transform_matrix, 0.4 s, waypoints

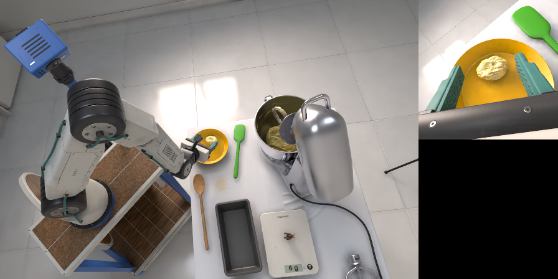R 391 450 69, -17 78 -60, 98 21 0, 69. Camera 828 171 1120, -37 24 -90, 76 64 -14
matrix: -0.125 0.978 -0.167 0.391 0.591 0.209 0.779 0.450 0.797 -0.001 -0.604 0.069; gripper: 0.069

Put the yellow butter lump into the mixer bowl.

matrix: -0.161 0.962 -0.219 0.386 0.564 0.272 0.780 0.471 0.810 0.002 -0.586 0.020
